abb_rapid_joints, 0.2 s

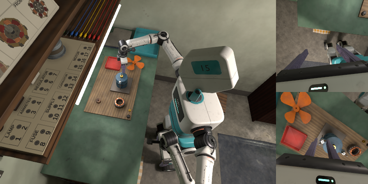R joints 120 70 -120 89 -81 88 8, 454 -467 997, 0 0 -100, -13 99 0, 40. L joints 113 67 -83 138 118 -101 75, 272 240 1080, 0 0 -100, 0 -100 0, 128. Torso joints 388. Base. Camera 484 462 2103, -10 -53 -84, -99 9 6
T_ROB_R: MoveAbsJ [119.6,70.4,-120.4,88.7,-80.6,87.9,8.0], vmax, fine, tool0;
T_ROB_R: g_MoveTo 39.9;
T_ROB_L: MoveAbsJ [113.4,66.6,-83.4,138.1,117.6,-101.2,74.9], vmax, fine, tool0;
T_ROB_L: g_MoveTo 128.0;
Set_torso [388.4];
Set_base [0.0,0.0,0.0];

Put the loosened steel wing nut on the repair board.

T_ROB_R: MoveAbsJ [119.5,70.4,-120.4,88.9,-80.4,87.9,8.2], vmax, fine, tool0;
T_ROB_L: MoveAbsJ [113.5,66.6,-83.3,138.2,117.7,-101.2,75.0], vmax, fine, tool0;
